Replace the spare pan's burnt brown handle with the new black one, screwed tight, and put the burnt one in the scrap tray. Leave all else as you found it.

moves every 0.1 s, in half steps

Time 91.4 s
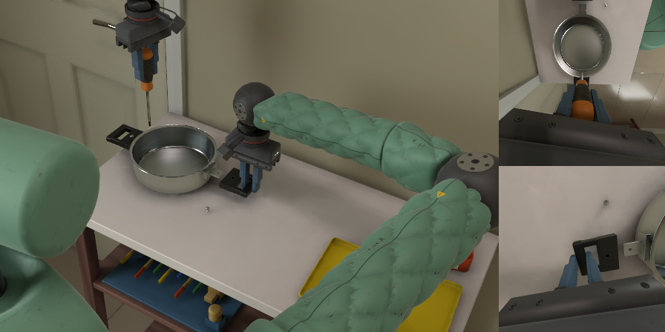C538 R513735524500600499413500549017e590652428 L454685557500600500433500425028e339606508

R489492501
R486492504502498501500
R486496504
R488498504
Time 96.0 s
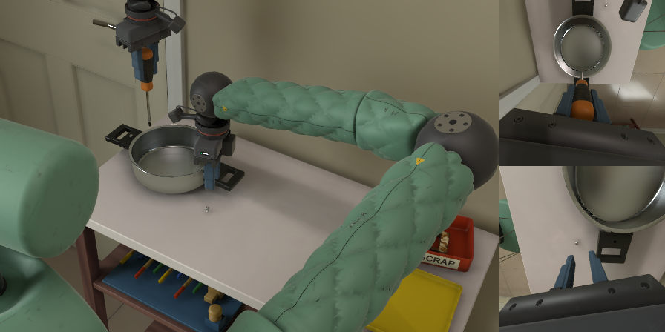C538 R492725516500600500529500596027e581637433 L455685557499600500433500425028e339606508

R487526483500546500500
R493530489500528500500
R499524496500510500500
R501514496
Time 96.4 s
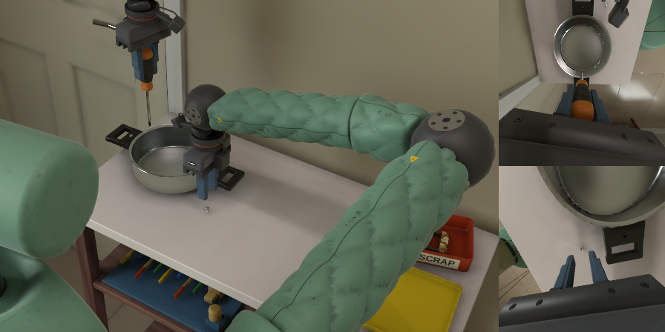C538 R490732514500600499549500587027e580638434 L454685557500600500433500425028e339607508

hold
hold
hold
hold
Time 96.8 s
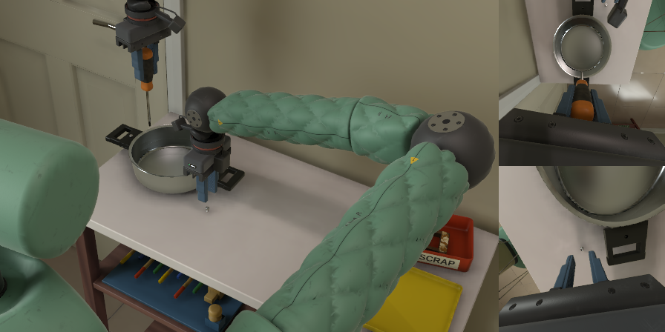C538 R490732514500600499549501587027e580639435 L454685557500600500433500425028e339606508

hold
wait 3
R501506498
R501518498
R499532497
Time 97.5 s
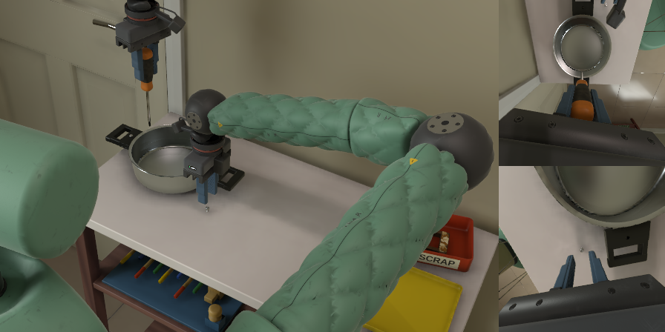C538 R490734514500600499549501587027e580640435 L454685557500600500433500425028e339607508

R499540497
R501532498
R501520496
hold
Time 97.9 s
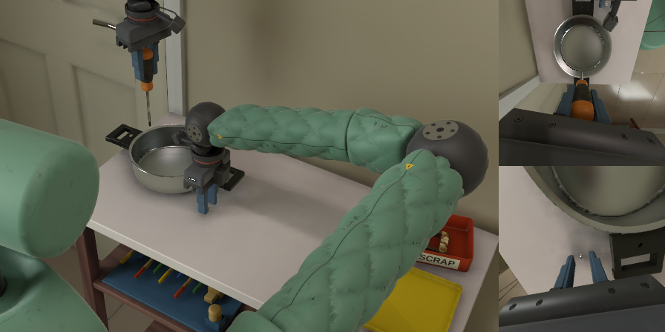C538 R490742514500600499549501587027e580644436 L455685557499600500433500425028e339606508

hold
R501496498
hold
R501498498
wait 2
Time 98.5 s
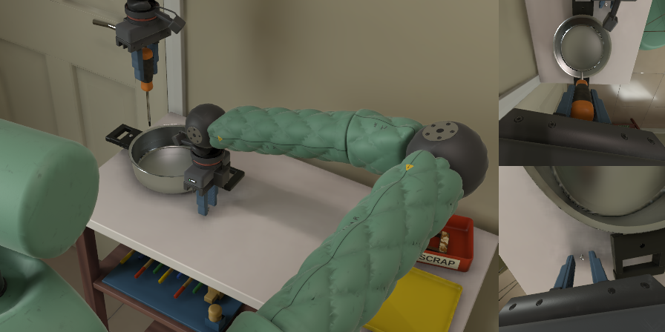C538 R490742514500600499549501587027e580645436 L454685557500600500433500425028e339607508

hold
R501496498500500500473
hold
hold
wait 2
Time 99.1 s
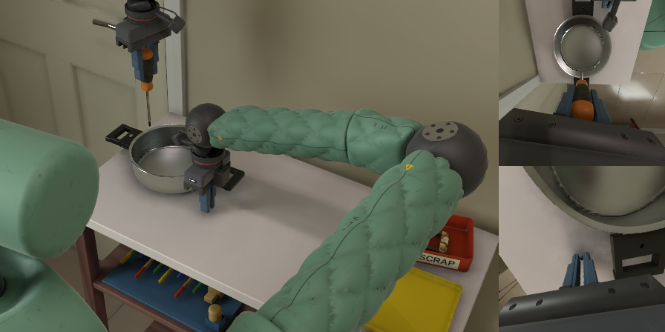C538 R490742514500600499549501587007e580645436 L454685557500600500433500425028e339606508

hold
R499490496
R499476496e495492503
R500450500
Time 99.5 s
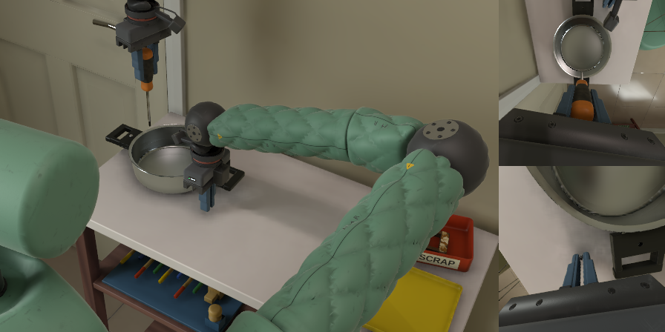C538 R490741514500600499549501587007e580643436 L455685557500600500433500425028e339606508

R501422503
R507418523
R515438558
R519464578
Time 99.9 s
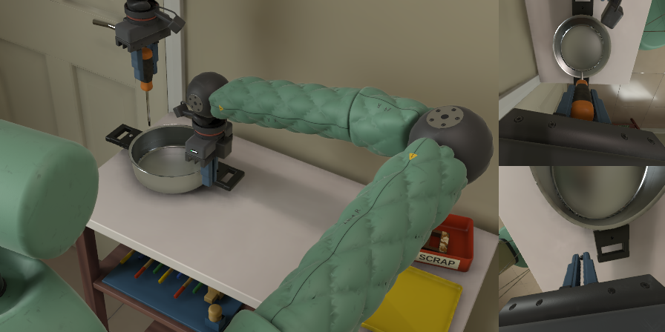C538 R491725520500600499549501587007e579637435 L454685556500600500433500425028e339606508

R518484580502498501500e468518534
R516498560e474518527
R509508530
R505508510
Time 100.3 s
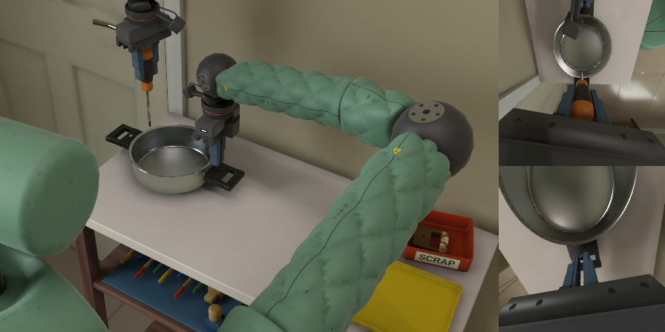C538 R494725534500600499549501587007e574639440 L454685557499600500433500425028e339606508

hold
hold
hold
hold
hold
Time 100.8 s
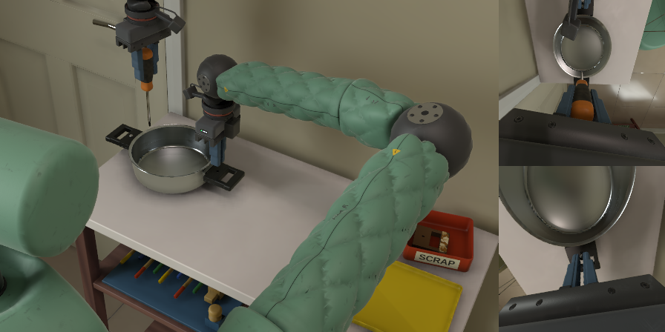C538 R494725534500600500549500587007e574639440 L454685557500600500433500425028e339606508

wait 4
R501500498
R501504496
R501508496
R501508496
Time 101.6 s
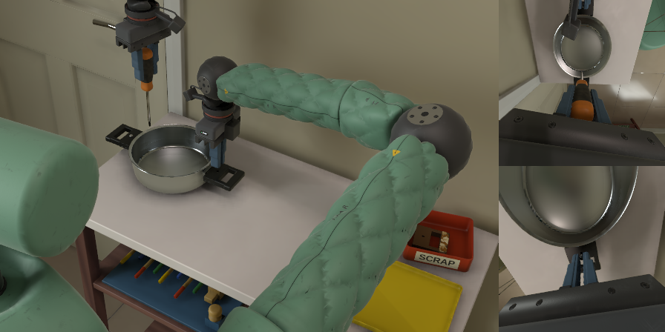C538 R494727534500600500549500587007e574640440 L454685557500600500433500425028e339606508

R501508496
R501508496
R501506496
R499504497
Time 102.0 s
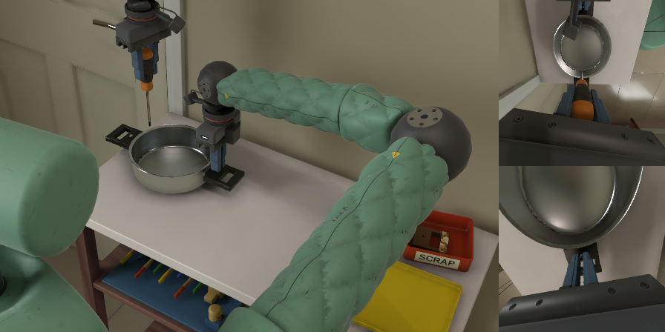C538 R495729534500600500548500587007e574641440 L454685557500600500433500425028e339606508

R499504497
R501504496
R501502496
R501502498
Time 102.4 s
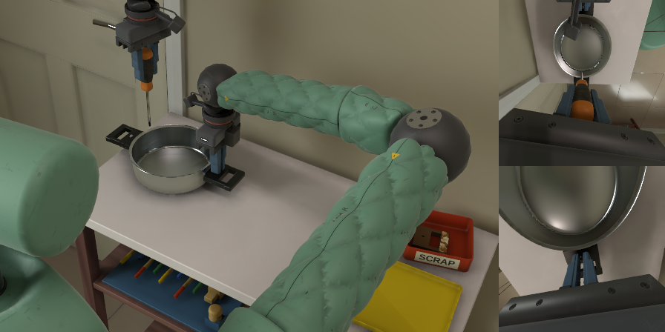C538 R495730534500600500548500587007e574642441 L454685557500600500433500425028e339606508

R501496496
hold
R501496498
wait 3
R499496497502500501540
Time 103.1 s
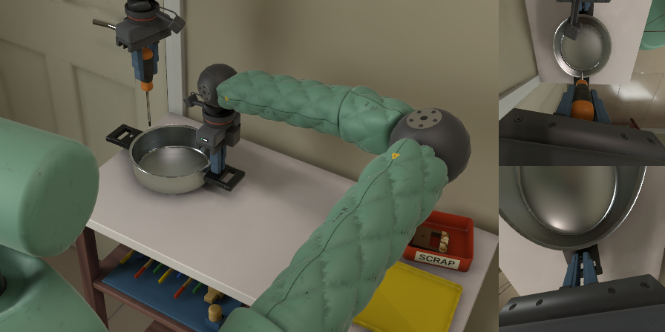C538 R495730534500600500549500587007e574642441 L455685557500600500433500425028e339606508

R499496497502500501540
R501496498500500500540
R501498498500500500540
R501498498500500500540
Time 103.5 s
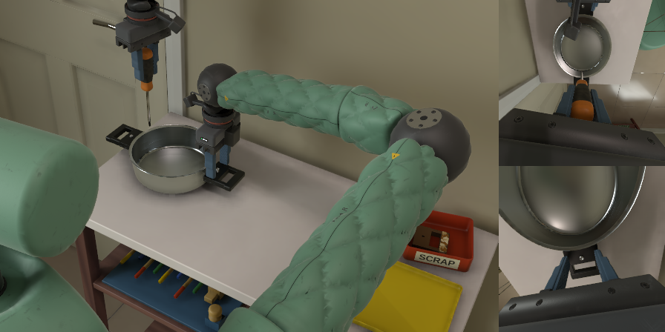C538 R494730534500600500548500587047e574642441 L454685557500600500433500425028e339606508

R501498496500500500540
R501496496500500500532
hold
hold
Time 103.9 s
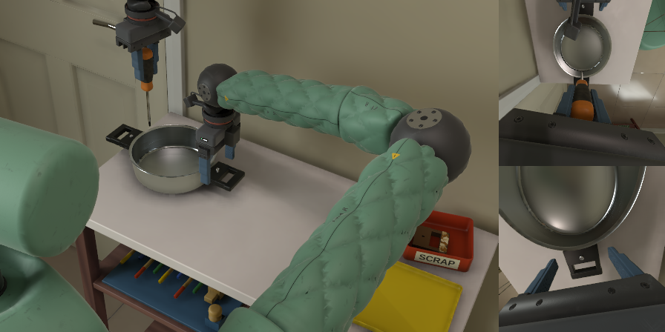C538 R495730534500600500548500587094e574642441 L454685557500600500433500425028e339606508

R501488498
R501480496501500503500
R509474492508500513500
R519476487513500523500 L504496495
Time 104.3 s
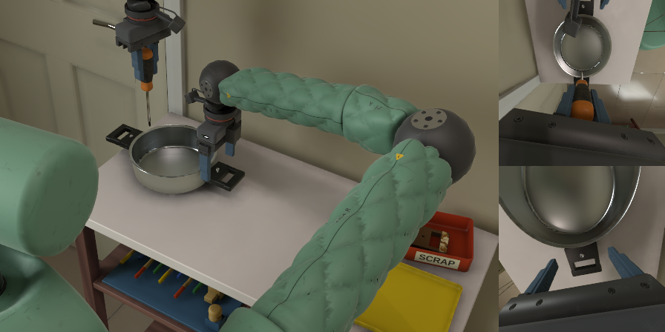C538 R495727534496600502548500587094e577642438 L454685557500600500433500425028e339606508

R528486484518500533500 L519496487
R530500480523500539500 L537498477
R532506479524500542500 L563500462
R530504480523500544500 L585500448e580486520
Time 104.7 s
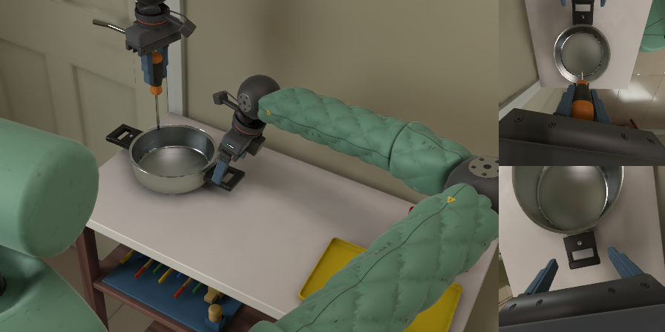C538 R501727530470594517548499587094e596653423 L462685552499600500433500425028e346603509

R532502481523500544500 L597500442e590486521
R527504483522500541500 L597500442e597486519
R514514490518500533500 L597500442e598486516
R499522497513500525500 L592504444
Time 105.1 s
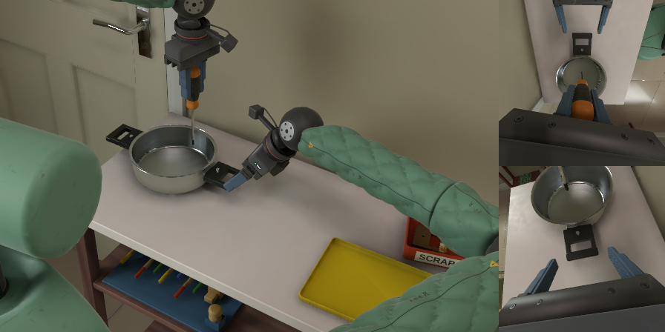C538 R506729527445577531549500587094e608671407 L483686540499600501433500425028e363598511

R484526505508500513500 L568524459
R478526510 L540540475
R480518510e484518524 L515540488
R485510506e487510519 L501528496
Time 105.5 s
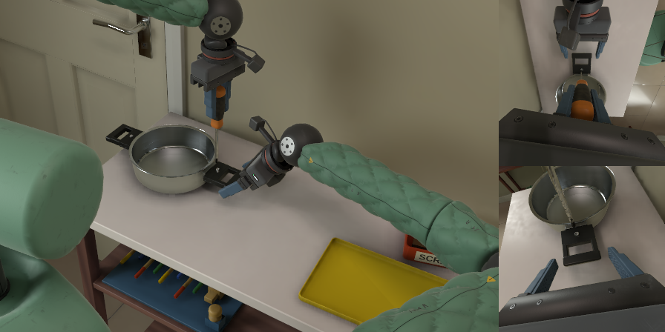C538 R503734529440573534549500587094e607678407 L494693534499600500433500425028e375598513

R494502500500500500500 L496510499
L497500497
hold
hold
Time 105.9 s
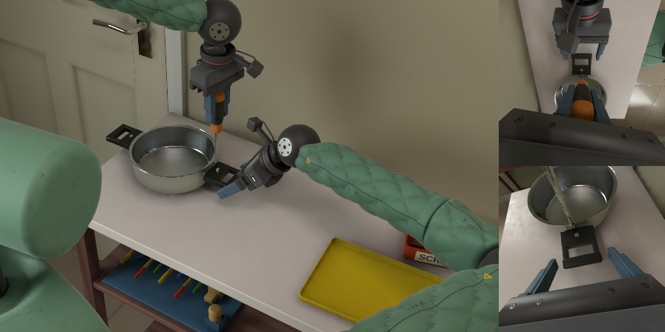C538 R503735529440573534549500587094e607678408 L493695534500600500433500425028e375599513

hold
hold
hold
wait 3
R498496499 L499496497
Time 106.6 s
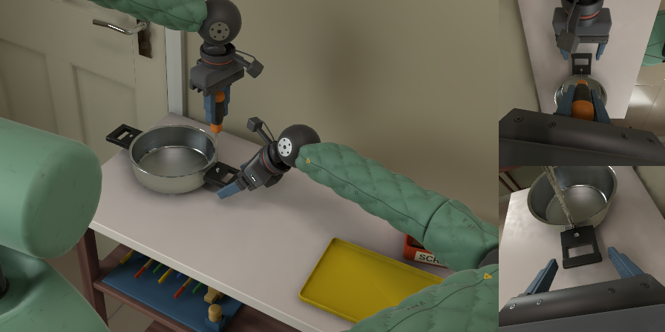C538 R502735529440573534549500587094e607678408 L493695534499600500433500425028e375599513

hold
hold
R501496496500500500460
R501496496500500500460
R499496497500500500460
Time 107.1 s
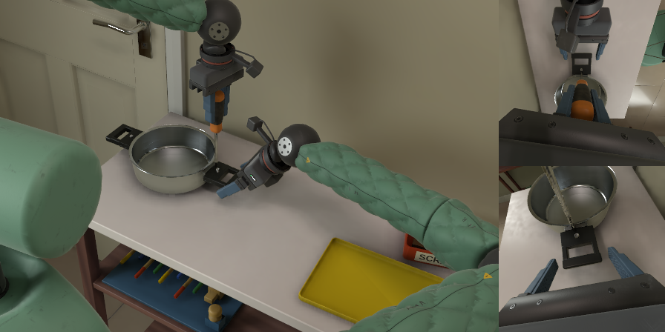C538 R503735529440573533549500587092e607678408 L493695534499600500433500425028e375599513

R499498497500500500460
R501498498500500500460
R501498498500500500490
R501498498500500500490
R499498497500500500490
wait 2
L501498496
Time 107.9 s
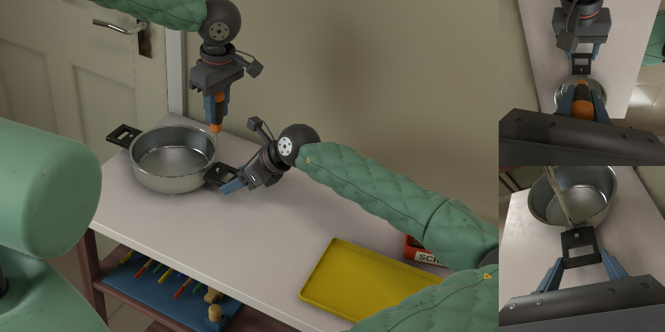C538 R502735530440573533549500587066e607678408 L493695534499600500433500425028e375599513

L503502497
L503504497
L501504498
L499506497
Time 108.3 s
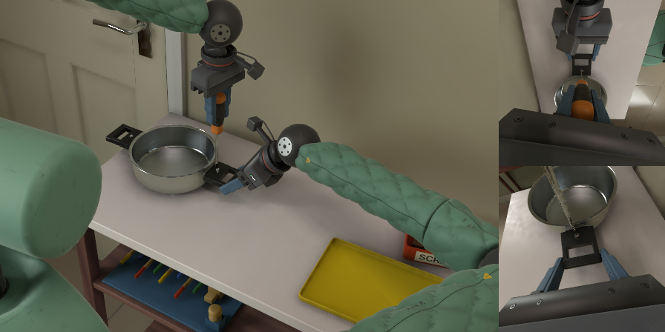C538 R502735529440573533549500587066e607678408 L494696534499600500433500425028e375599513

L497508497501508498500
L500508500500544500500e503538522
L499508504498582499500e501554530
L501508504498602499500e498556531
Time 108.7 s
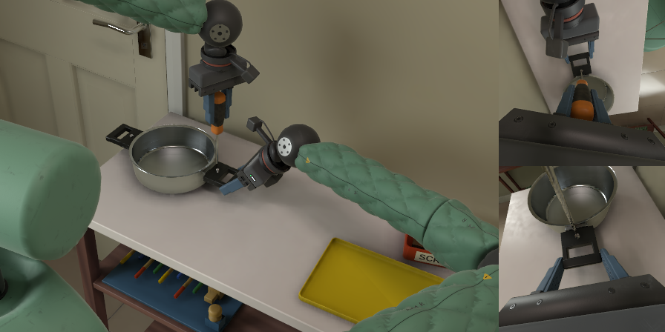C538 R502735529440573533549500587066e607678408 L494696534500600500414500449028e374603516

L502508501500606500500e501550528
L503508499503608499500e504548525
L504508501501608498500e504548525
L504508501501606498500e507546523
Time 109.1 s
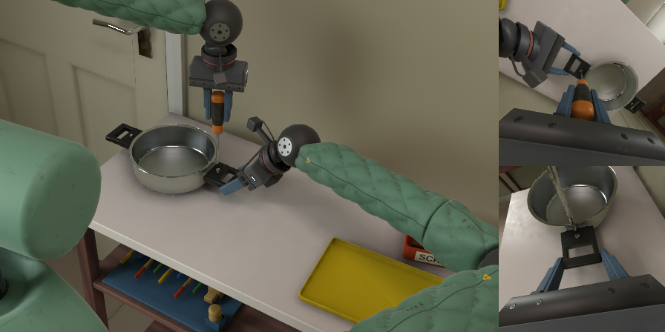C538 R502735529440573533549500587066e607678408 L494696535499600499403500525028e372611520

L505508497503606499500e506544521
L506508496503606499500e506542519
L505508497501608498500e506542519
L503506499499604497500e504540518
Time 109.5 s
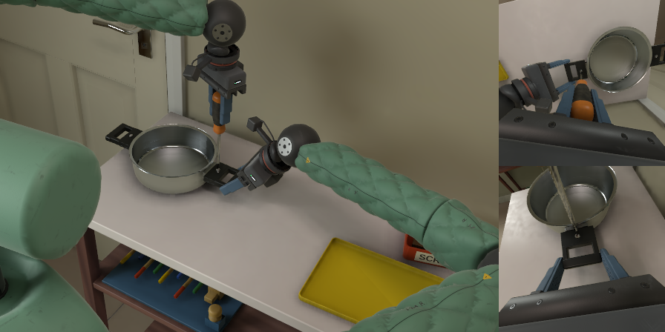C538 R502735529440573533549500587066e607678408 L495696535498600500449499586028e372617523

L501506496499608496500
L504508493501606498500e503540516
L503508492501606498500e508540515
L502508494499602497500e511512506
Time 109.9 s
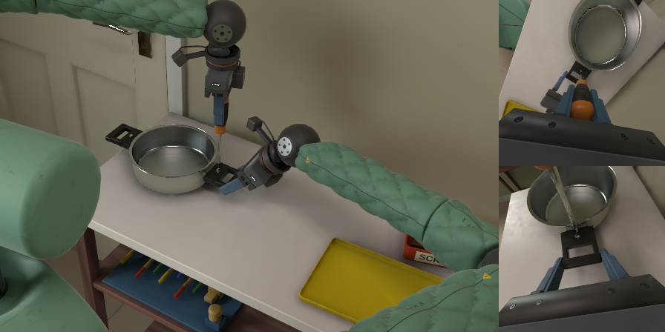C538 R502735529440573533549500587066e607678408 L495696534499600501526500597028e371623525

L502506494498600499500e512500502
L501506492500604500500
L501506490500606500500
L498506493498604499500e509508505
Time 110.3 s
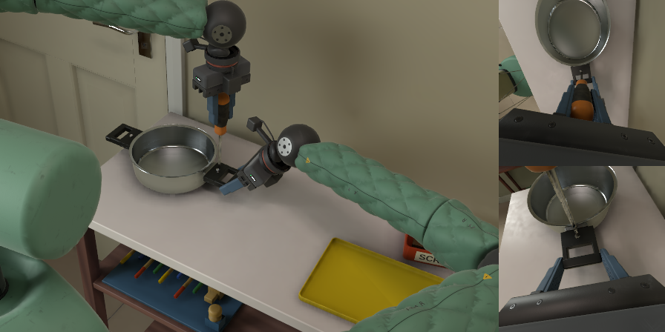C538 R502735529440573533549500587066e607678408 L496696534499600501585500553028e371622525

L496508492498604499500
L494506494498602499500
L496506494497604501500
L495508496497604501500e513508504
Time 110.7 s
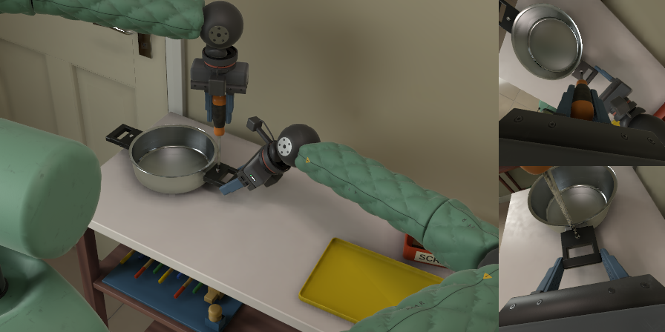C538 R502735529440573533549500587066e607678408 L495696533500600501598500479028e369623525

L496506494499602502500e512504502
L497506495499572502500
L497506495499532502500
hold
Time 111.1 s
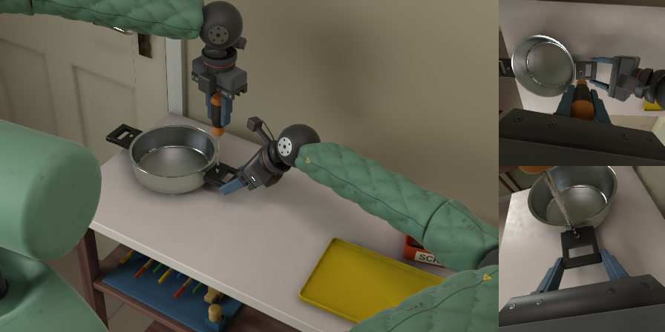C538 R502735529440573533549500587066e607678408 L495696533501600501575500434028e369623524

hold
L497498495499516502500e518484497
L497490497499522502500e519474494
L499490496499476502500
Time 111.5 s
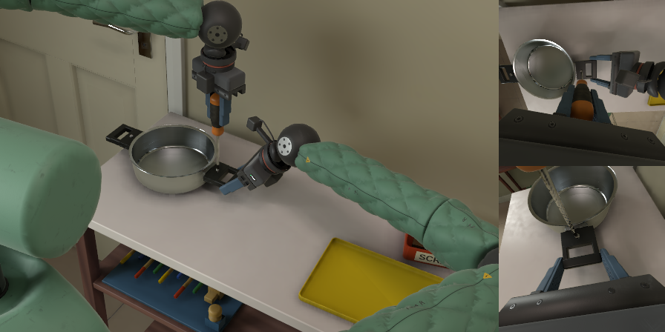C538 R502735529440573533548500587066e607678408 L494696533500600501568500427028e369619523

L503492497500422500500
L505494497500394500500
L504496499500390500500e525478494
L504496499500392500500
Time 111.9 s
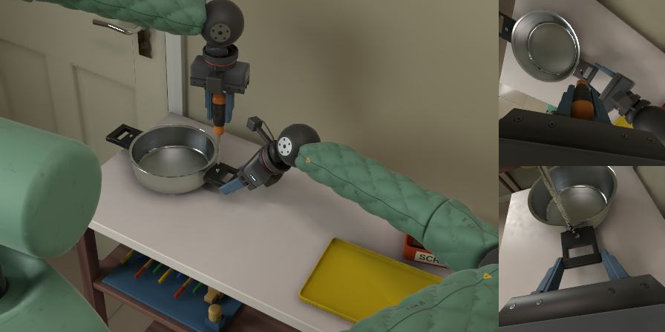C538 R502735529440573533549500587066e607678408 L495695533500600500599500487028e372612520

L502496501500398500500
L504494501500398500500e520494498
L501496503500392500500
L499498502500390500500e523482493
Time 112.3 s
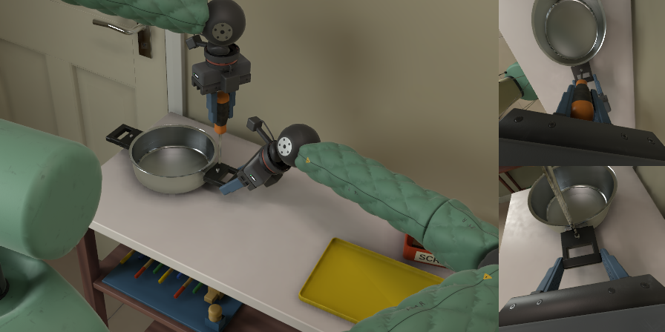C538 R502735529440573533549500587066e607678408 L495696534500600500580500560028e373608518

L503496499502386501500
L501498498502384501500e529474489
L499496502500384500500e520488496
L497496503500388500500e513504504
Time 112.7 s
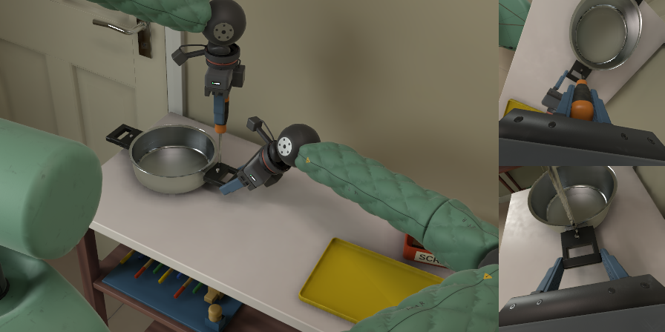C538 R502735529440573533549500587066e607678408 L496695534500600500506500600028e376600515

L497496501500390500500e511508506
L494498498501390498500e511508506
L494496498501388498500e511508506
L496496499500386500500e513506504
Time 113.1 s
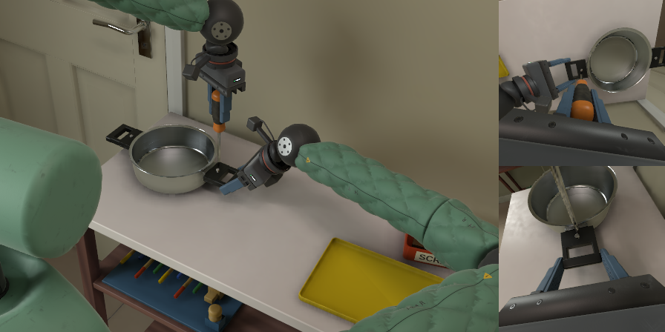C538 R502735529440573533549500587066e607678408 L495695535500600500430500572028e375600514

L495498496500388500500e515506505
L495498496500386500500e513508506
L497496497500388500500e511508506
L497496497500390500500e513506504
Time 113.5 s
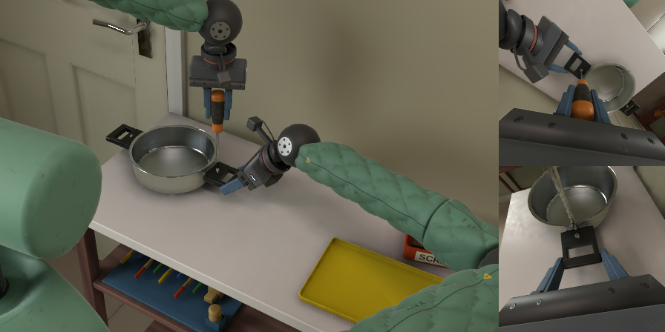C538 R502735529440573533549500587066e607678408 L494695535500600500400500496028e375599513

L497496495500394500500e513506504
L496496492501396498500e513508506
L497500495501408498500e512510508
L501508498500432500500e517516512
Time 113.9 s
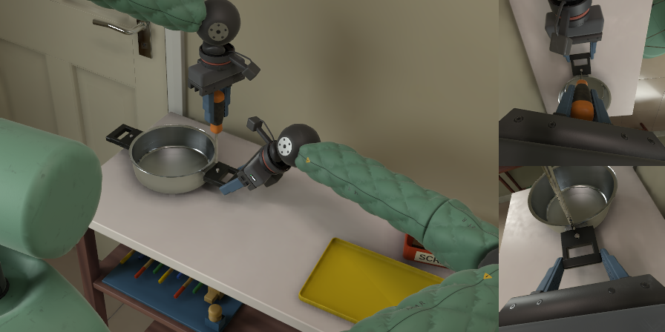C538 R502735529440573533549500587066e607678408 L493696534500600500429500429028e375598513

L501512498500486500500e515528518
L500508500500554500500e506542525
L502508501500598500500e500554532
L502508501500612500500e500556532
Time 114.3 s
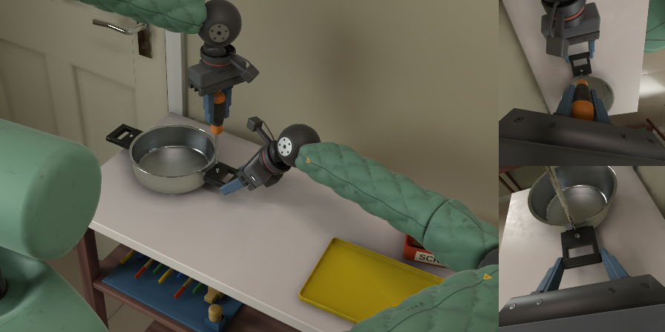C538 R502735529440573533549500587066e607678408 L494696534500600500414500449028e374604516

L503508499500614500500e501554528
L501508503498614499500e502552526
L502508501498616499500e504554527
L503508499500614500500e507548523
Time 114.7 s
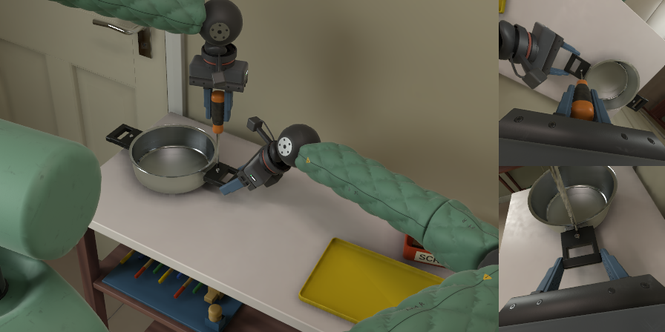C538 R502735529440573533549500587066e607678408 L494696535500600500405500530028e371612520

L506508496502614501500e510544522
L505508497500618500500e510544520
L504508495500616500500e508544520
L502508494501616498500e506544519
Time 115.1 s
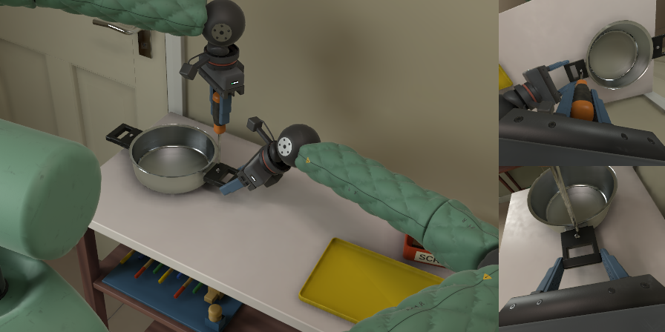C538 R502735529440573533549500587066e607678408 L495696535499600500459500591028e371619523

L502508494500612500500e507540517
L501508496498614499500e510540516
L502508494498614499500e508536513
L501508492500612500500e510522509
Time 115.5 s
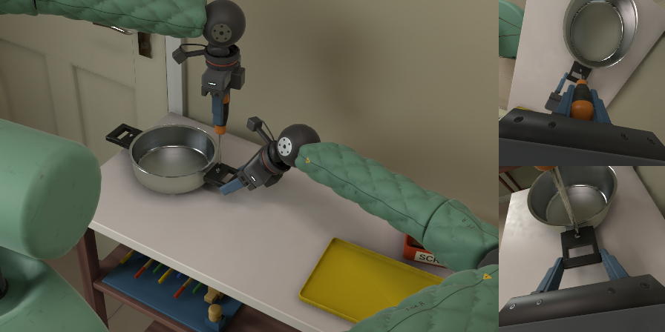C538 R502735529440573533549500587066e607678408 L496696534500600500539500592028e370624525

L499508491500608500500
L496508492500608500500
L496508492500612500500e506534513
L496508494499612502500e509530511
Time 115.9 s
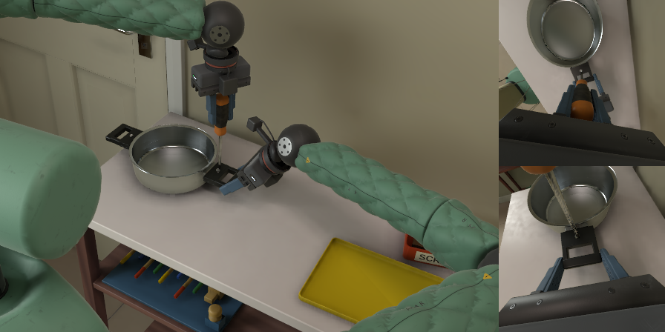C538 R502735529440573533549500587066e607678408 L495696533501600501593499537028e369627526

L496510494499616502500e510520508
L495510496499614502500e511514506
L494508498499612502500e513514506
L493508496501602503500e515510505
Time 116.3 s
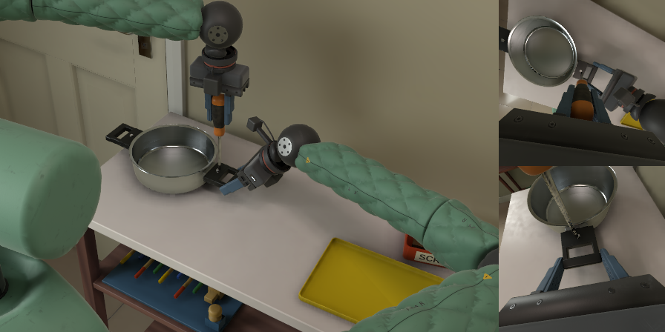C538 R502735529440573533549500587066e607678408 L495696533501600500590499456028e368628526

L495510496501562503500
hold
hold
L497506497
